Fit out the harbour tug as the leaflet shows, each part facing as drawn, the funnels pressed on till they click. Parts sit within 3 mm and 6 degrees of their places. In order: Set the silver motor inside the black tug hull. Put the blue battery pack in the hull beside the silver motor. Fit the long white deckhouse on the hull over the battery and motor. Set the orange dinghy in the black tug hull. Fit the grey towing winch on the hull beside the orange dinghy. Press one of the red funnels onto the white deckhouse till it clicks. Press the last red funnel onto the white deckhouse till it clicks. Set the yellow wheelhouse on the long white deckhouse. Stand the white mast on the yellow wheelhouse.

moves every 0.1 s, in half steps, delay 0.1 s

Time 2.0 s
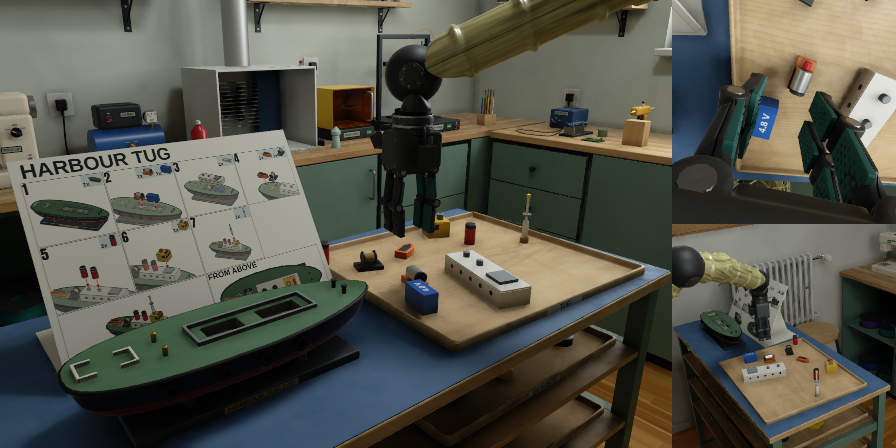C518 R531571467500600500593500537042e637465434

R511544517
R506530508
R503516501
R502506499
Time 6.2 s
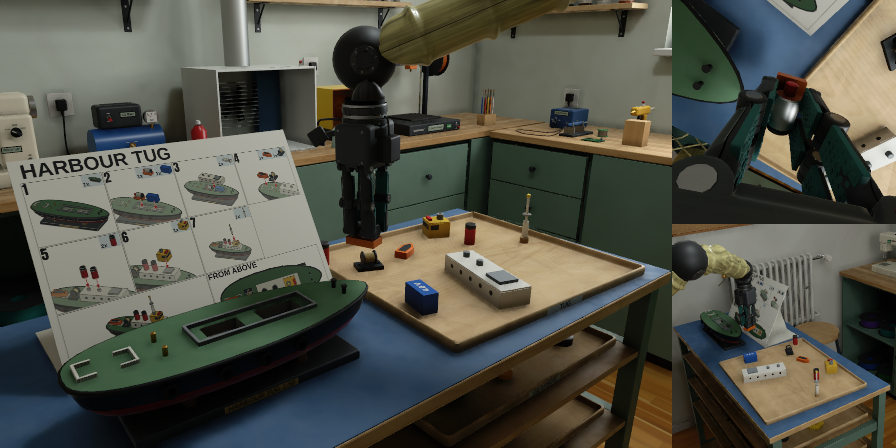C518 R509562444501600500550499586023e623465432

R423498421498440501500
R422498420498442501500e431510491
R422498420498440501500e428514490
R423500421498440501500e428514486
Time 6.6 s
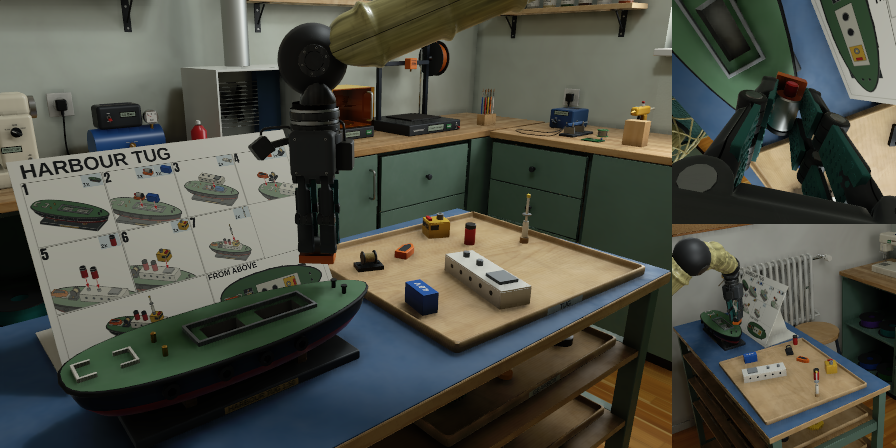C518 R492562427501600500507500600023e607466430

R423500421498442501500e427516484
R423500421499442503500e426518482
R428506425499444503500
R434512434498448501500
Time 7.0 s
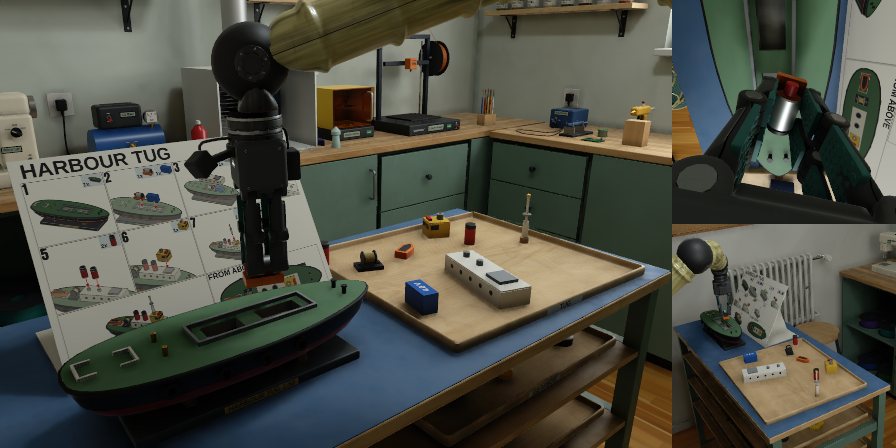C518 R475562410501600500464500593023e591469426

R451518448498462501500
R469522468498478501500
R488520486498490501500e483520504
R498514497e496516508
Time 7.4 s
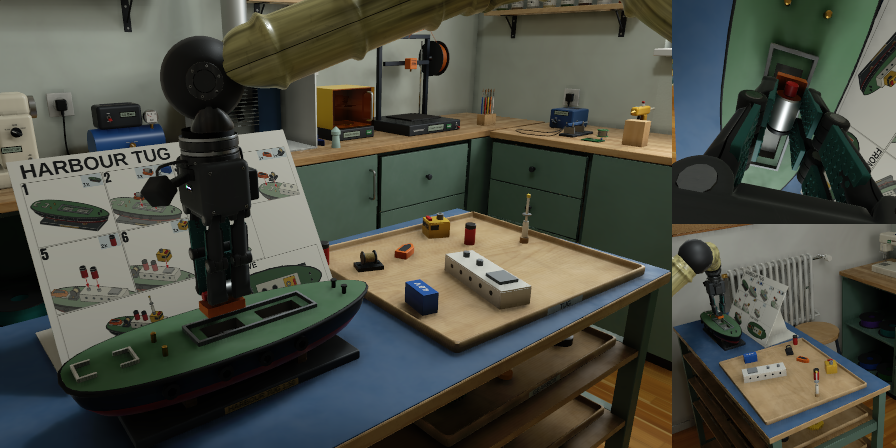C518 R466566401501600500442501581023e578473423

R500510500e501506504
R500504500
R499502498500500500500
R500502500
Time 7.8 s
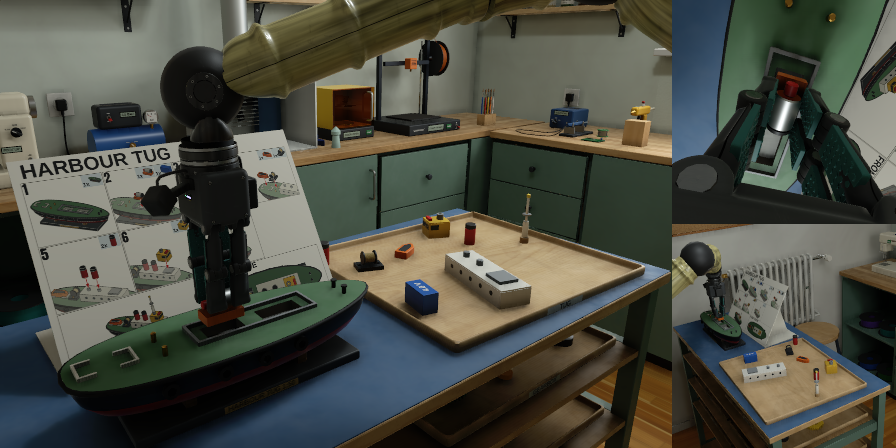C518 R466568401501600499441501581023e578475424

hold
hold
hold
R501500497
R501504497
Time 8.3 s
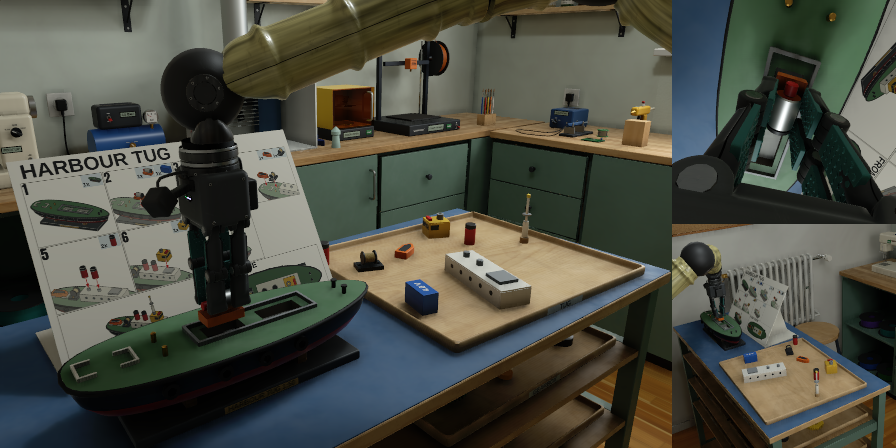C518 R466569401501600499441501581023e578475424

R501508497499498503500
R501508497
R502508499500500500500
R502510499
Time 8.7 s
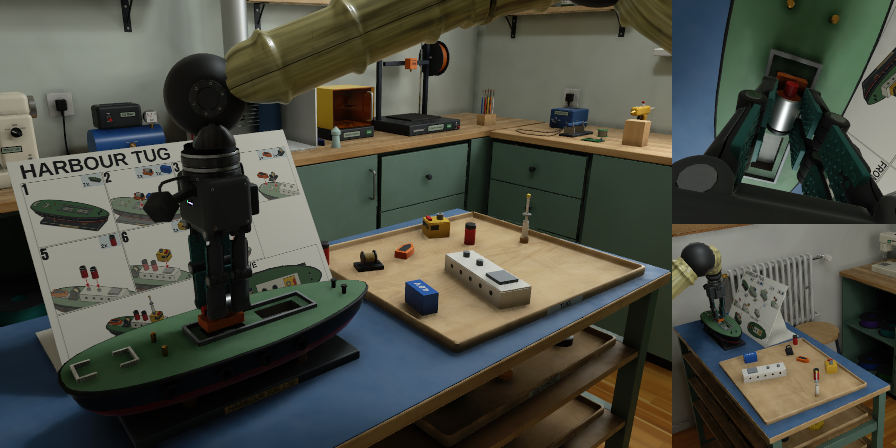C518 R466570400500600499441501580023e578475424

R501510497
R500510500
R500508500
R500512500
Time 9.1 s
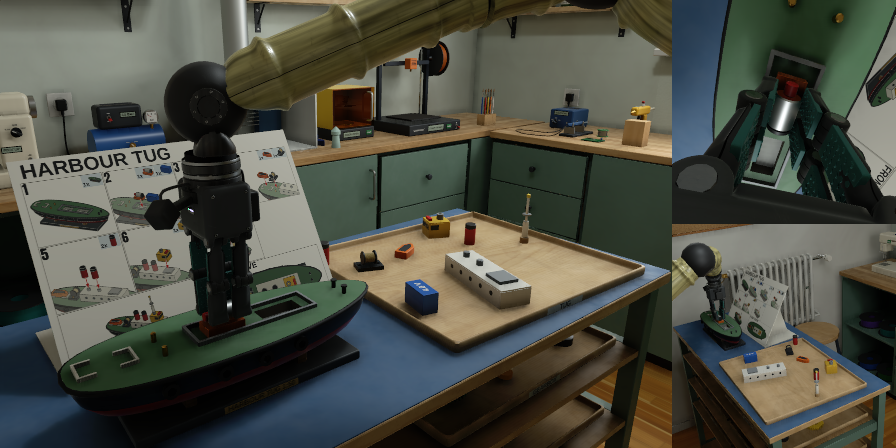C518 R466572400500600499441501581023e577476424

R499510498
R501510497
R502506499
hold
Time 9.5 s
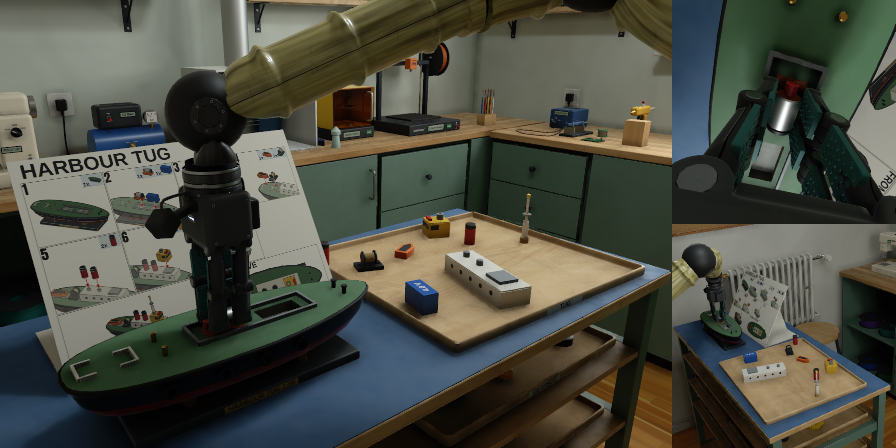C518 R466575400500600499441501581023e576477424

R500500500
hold
hold
R500500500500500500513
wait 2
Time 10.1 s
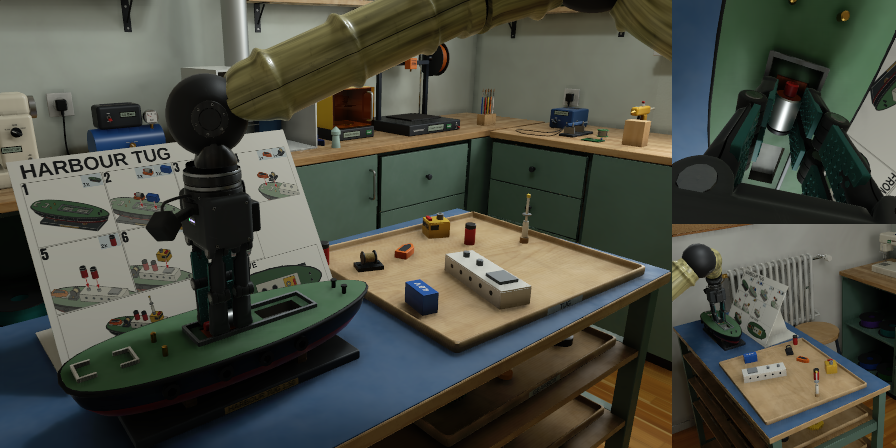C518 R466575400500600499441501581023e576477424

hold
hold
hold
R503484501500502500500
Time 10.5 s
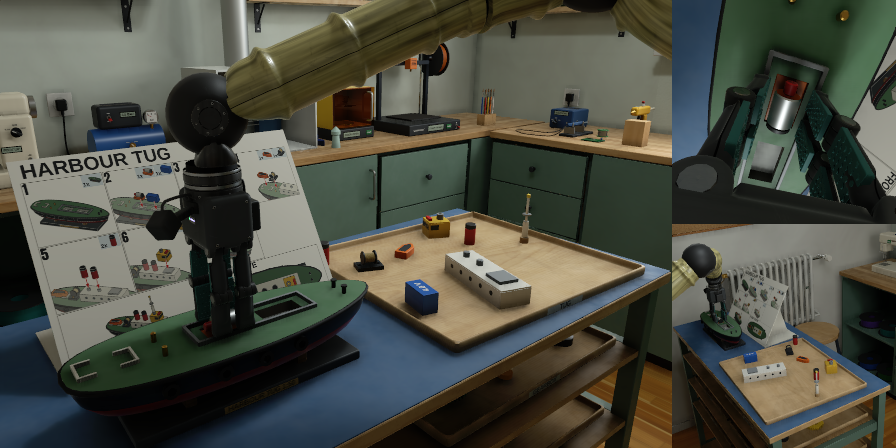C518 R466575400500600499441501581036e577477424

R512466507500508500500
R537460526500528500500e545476510
R566468548500550500500e571472520
R582482561500562500500e584470521
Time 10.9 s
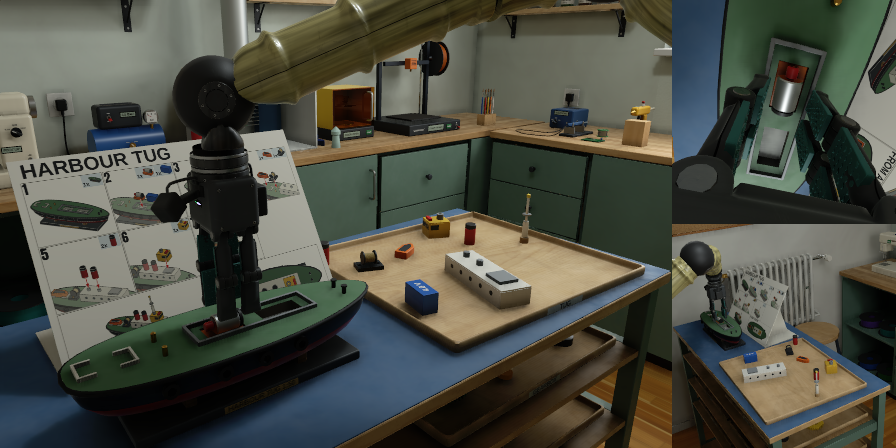C518 R470570403500600499449501586036e581473425

R587492565500566500510e584472518
R585496563501568497500e582476515
R585498563501568497500e580478512
R585502563502568499500e579478507
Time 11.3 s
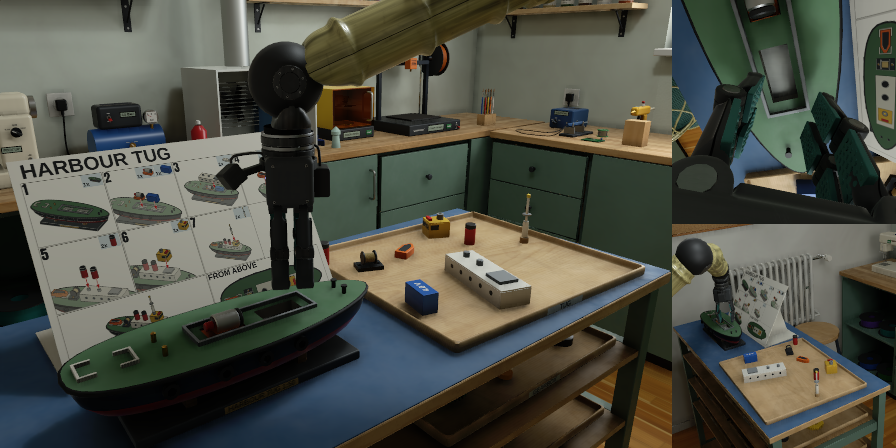C518 R488567416500600499496501600046e600467429

R587502565502568499500e578480505
R587502565501568497500e577482504
R585502563501568497500e575484500
R585506563502568499500e573486497
